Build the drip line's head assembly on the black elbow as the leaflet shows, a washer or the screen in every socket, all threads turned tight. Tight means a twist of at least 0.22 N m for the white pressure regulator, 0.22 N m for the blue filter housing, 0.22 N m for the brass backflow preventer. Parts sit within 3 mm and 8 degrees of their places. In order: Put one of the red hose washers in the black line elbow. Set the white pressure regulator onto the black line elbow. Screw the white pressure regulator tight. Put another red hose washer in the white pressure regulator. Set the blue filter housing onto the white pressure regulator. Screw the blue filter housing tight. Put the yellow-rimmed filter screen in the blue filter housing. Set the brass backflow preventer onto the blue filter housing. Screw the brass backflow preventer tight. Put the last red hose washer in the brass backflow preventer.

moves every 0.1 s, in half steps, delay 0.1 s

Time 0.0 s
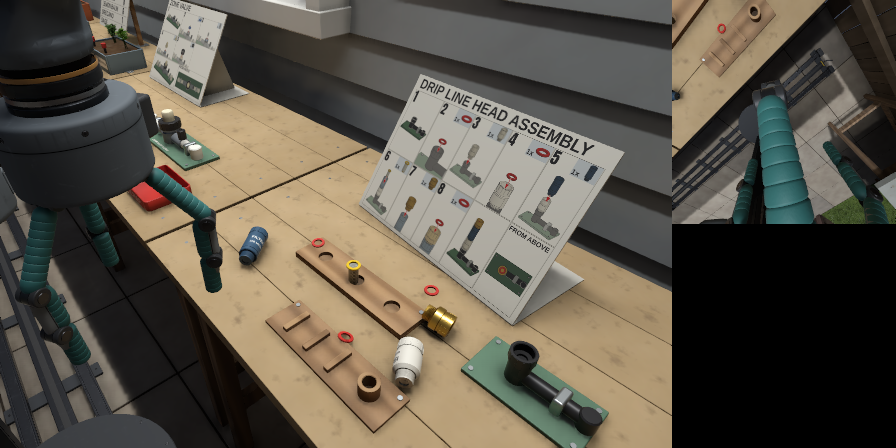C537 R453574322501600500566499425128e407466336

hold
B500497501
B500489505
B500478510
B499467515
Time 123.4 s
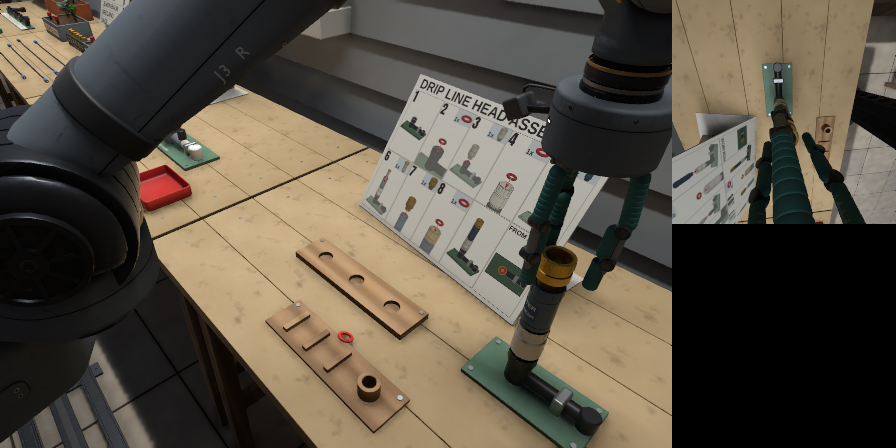C537 R563581341500600500485500401059e509491323

hold
hold
hold
hold
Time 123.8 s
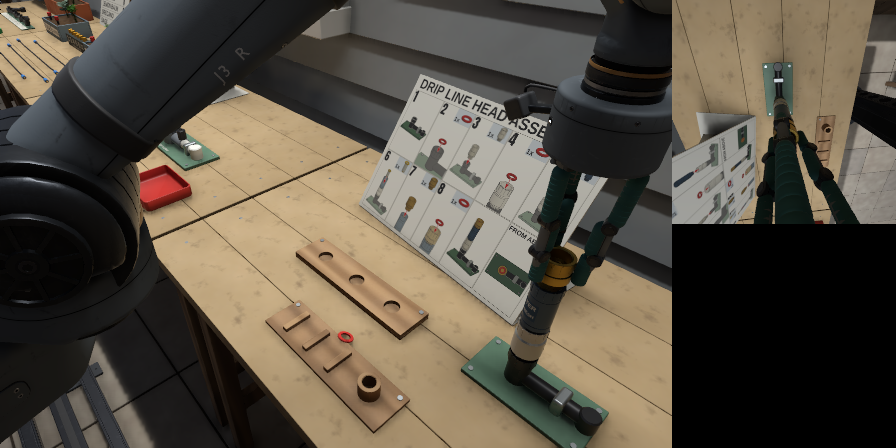C537 R563581341500600500485500401036e509491323

hold
R500500500499500502494
R500500500499506502500
R500500500500542500500
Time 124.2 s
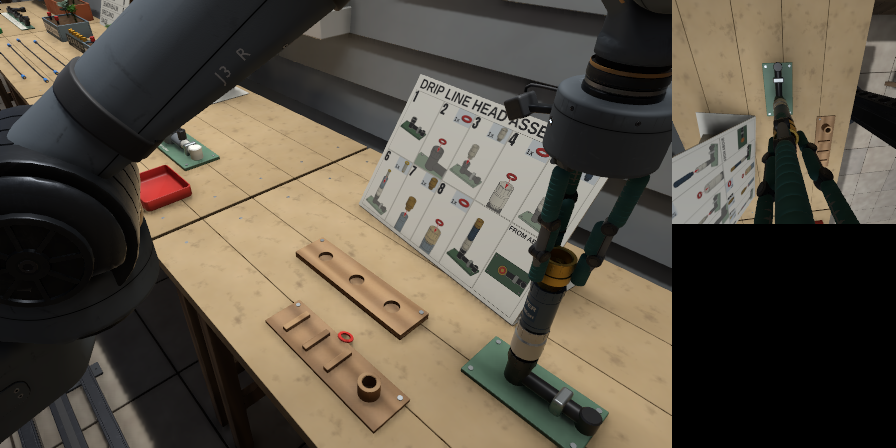C537 R563581341500600500484500401036e509492323

R500500500498582499500e501502498
R500500500498602499500
R500500500500604500500
R500500500500604500500
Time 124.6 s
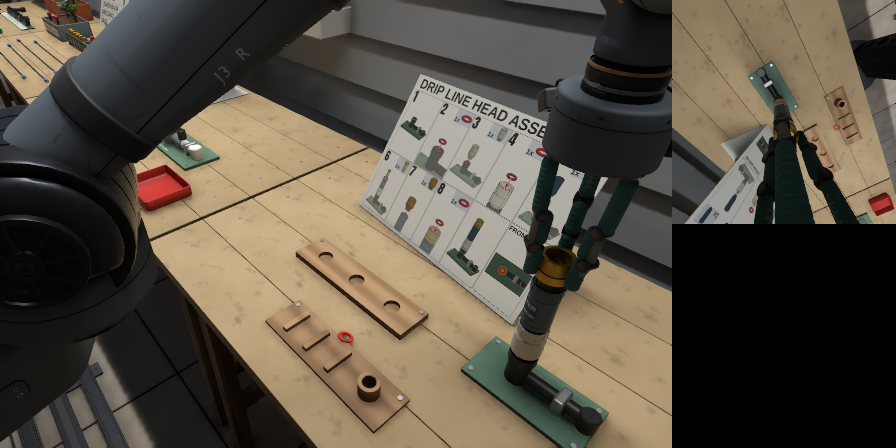C537 R563581341500600500432500427036e509492323

R500500500500606500500
R500500500500604500500
R500500500498604501500
R500500500498606501500
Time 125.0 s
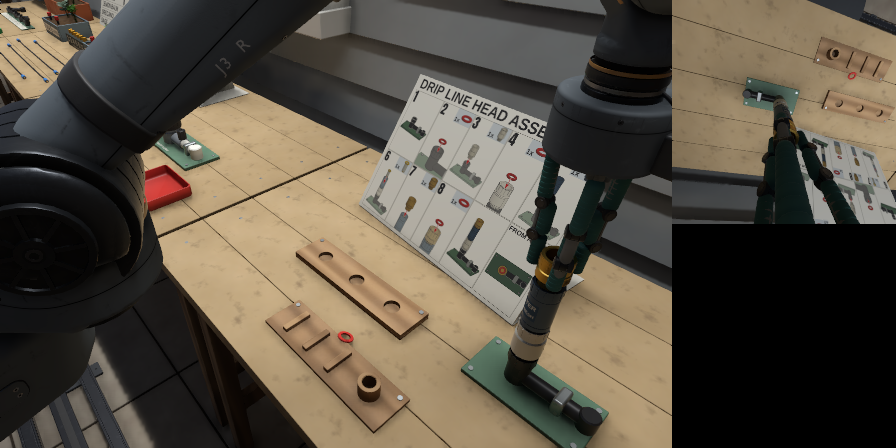C537 R563581341500600500400500496036e509490324

R500500500498604499500
R500500500500604500500
R500500500500604500500
R500500500498604501500e501502504
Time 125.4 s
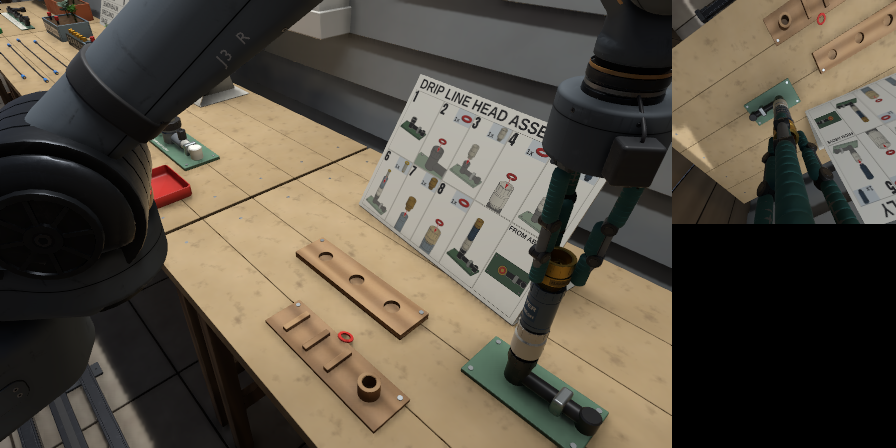C537 R563581341500600500426500568036e509490325

R500500500498598501500
R500500500500562500500
R500500500500522500500
hold
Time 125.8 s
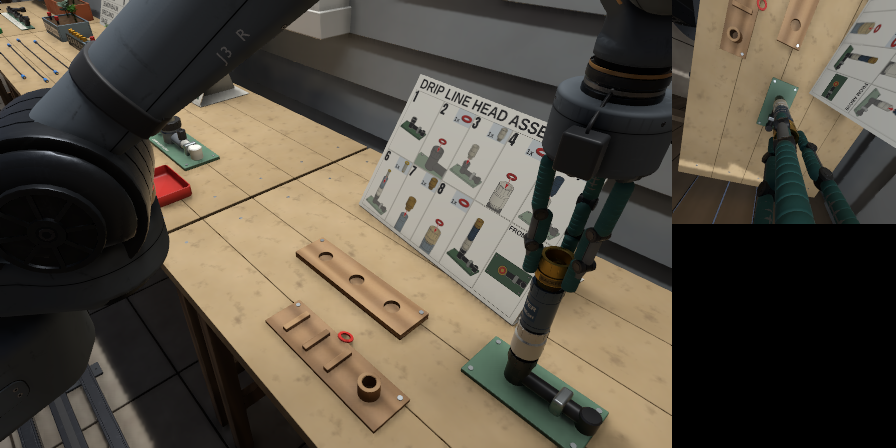C537 R563581341500600500474500597036e509489326

hold
R500500500500500500510
R500500500500500500509
hold
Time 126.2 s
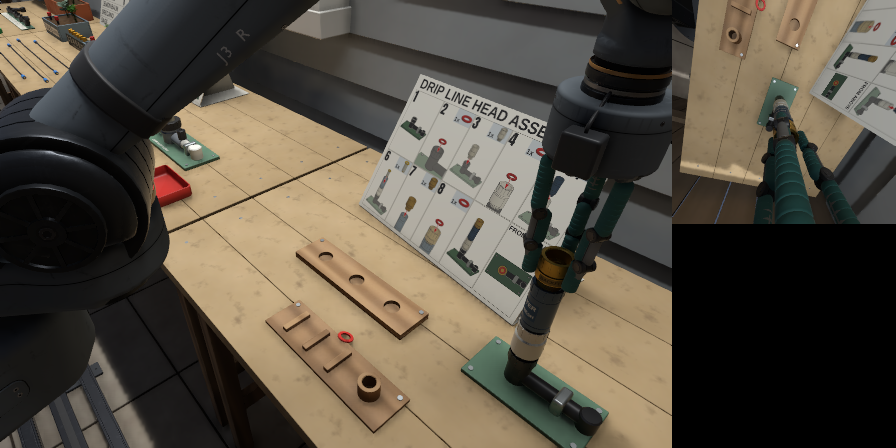C537 R563581341500600500474500597041e509489326

hold
R500500500500476500500
R500500500500436500500
R500500500500408500500
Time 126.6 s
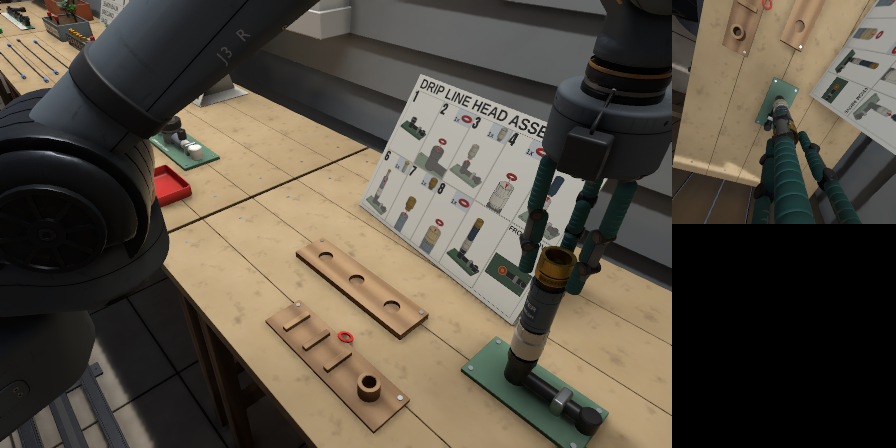C537 R563581341500600500462500593045e509490326

R500500500500398500500
R500500500500396500500
R500500500502396501500
R501500498502396501500
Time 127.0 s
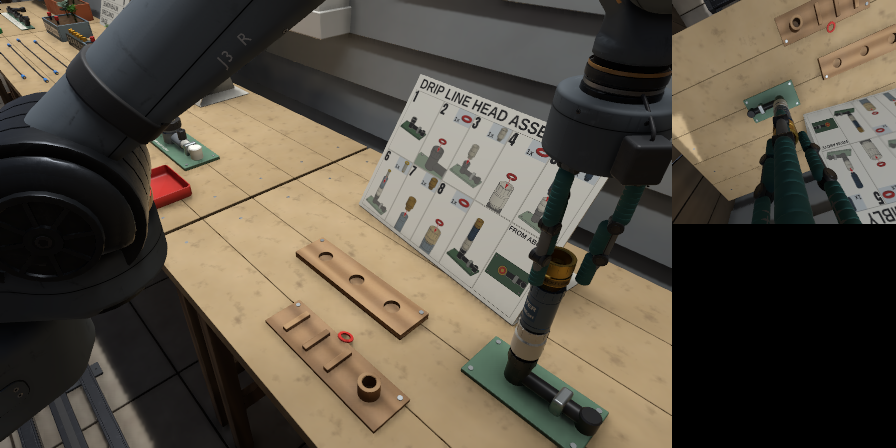C537 R563581341500600500409500541045e509490326

R500500500502396501500
R500500500500396500500e501508490
R500500500500396500500
R500500500502396501500
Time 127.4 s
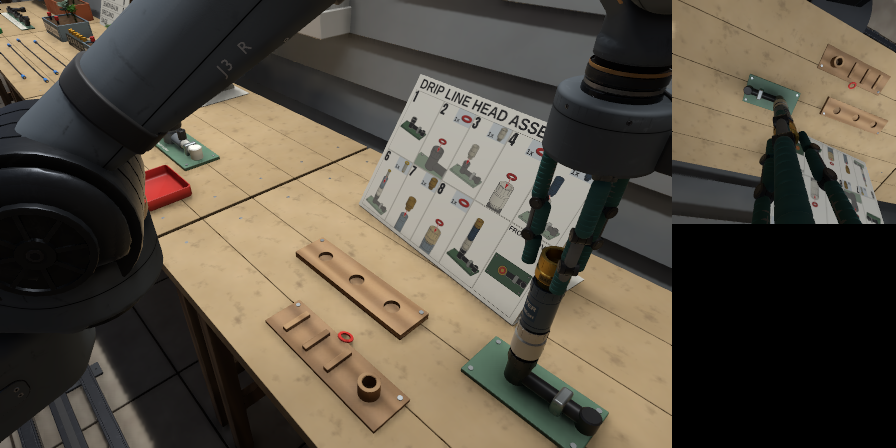C537 R563581341500600499406500465045e509491324

R500500500502398501500
R500500500502398501500
R500500500500396500500
R500500500500396500500
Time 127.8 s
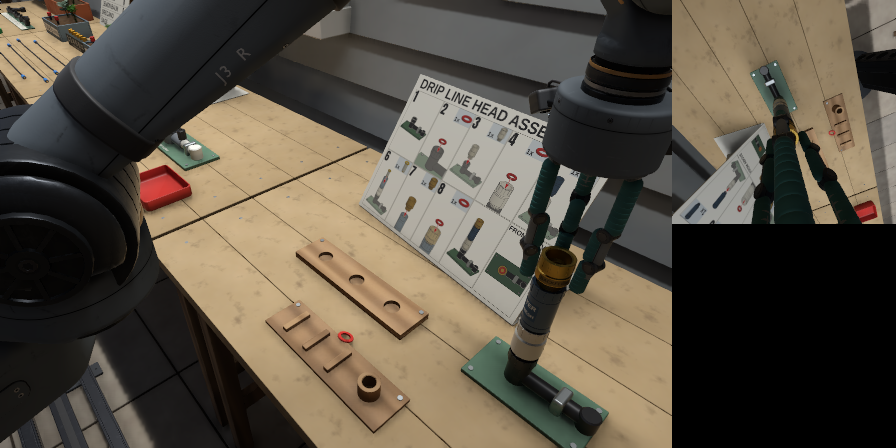C537 R563581341500600500457500410045e509492323

R500500500500396500500
R500500500502396501500
R500502500502396501500
R501502498500398500500
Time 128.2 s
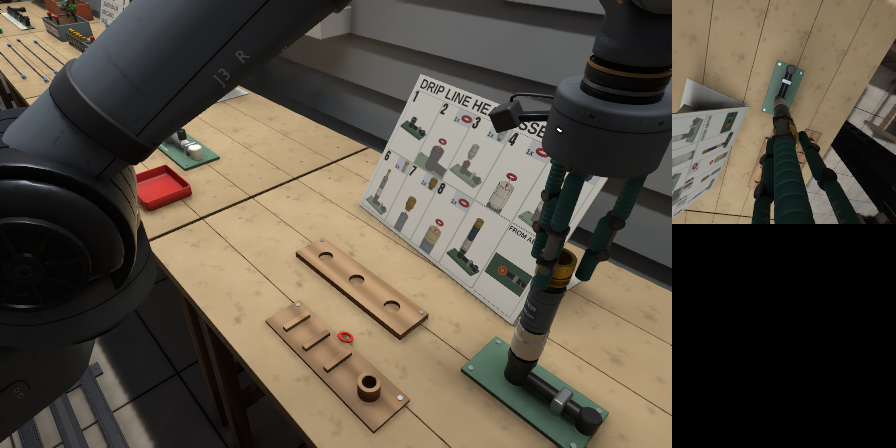C537 R563581341500600500533500406045e509492323

R500500500500396500500
R499500502500396500500e502510494
R500500500500396500500
R501500498499398502500
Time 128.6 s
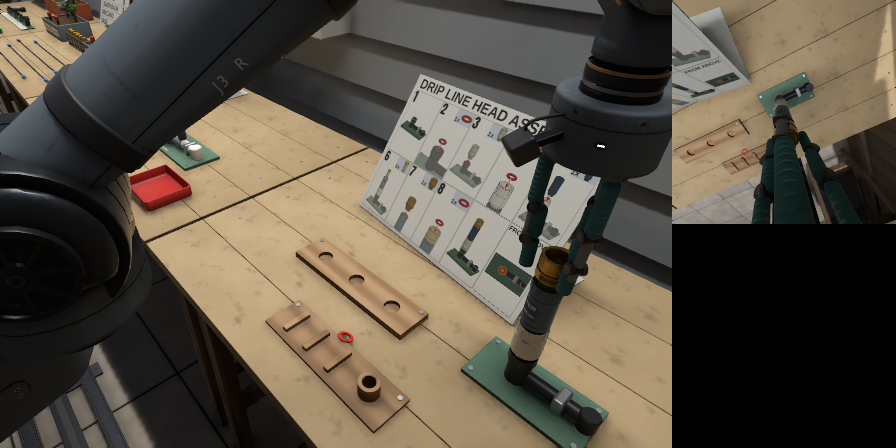C537 R563582342500600500590499456045e509493322

R500498500501396502500
R499500502502396501500
R500500500500396500500
R500500500500398500500
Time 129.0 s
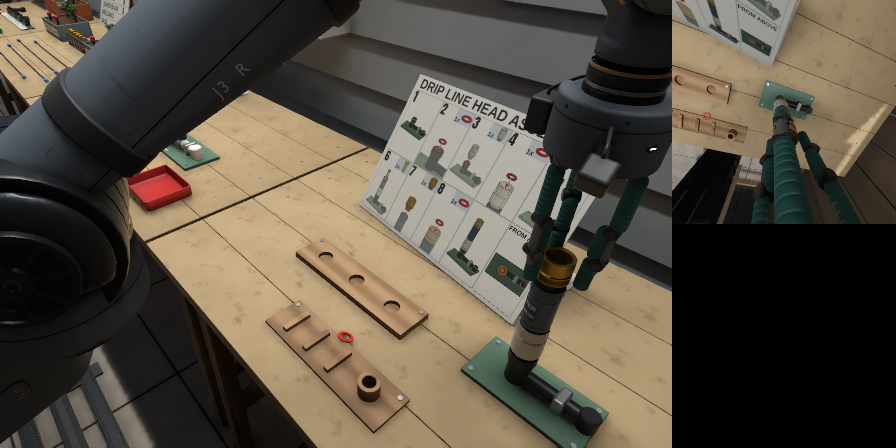C537 R563582341500600500595500531045e509494321

R500500500500396500500
R500502500500420500500
R500500500500460500500
hold
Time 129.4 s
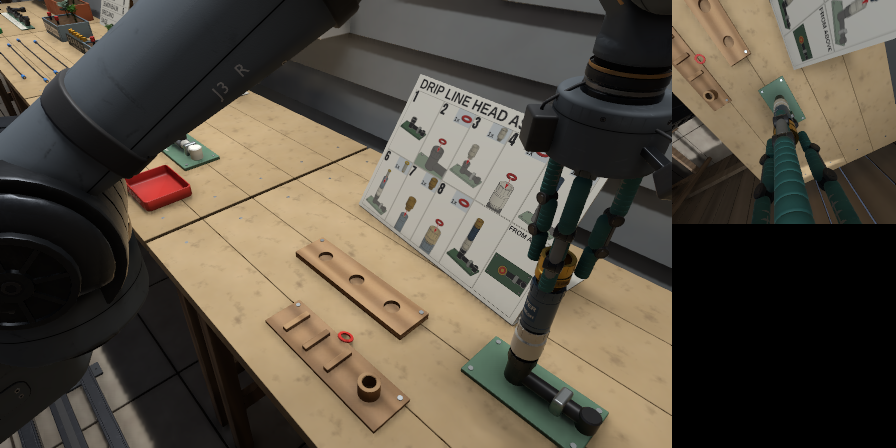C537 R563582341500600500557500582045e509494321

hold
R500500500500502500486
hold
hold
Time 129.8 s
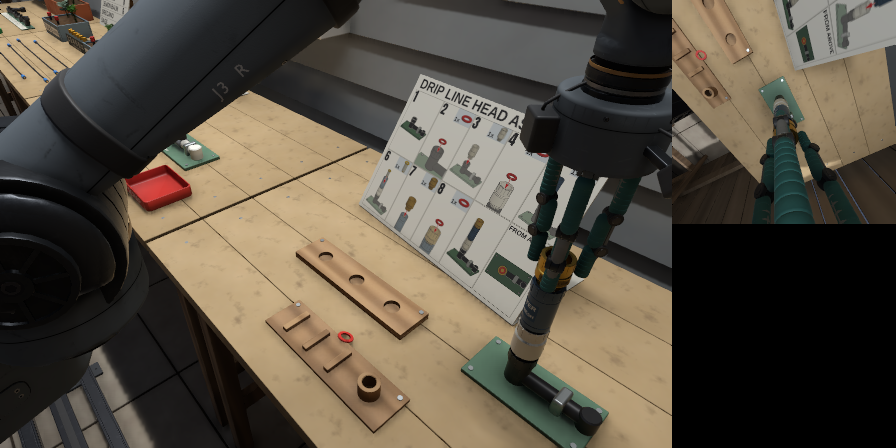C537 R563581341500600500556500583041e509494321

hold
hold
hold
R500500500500522500495
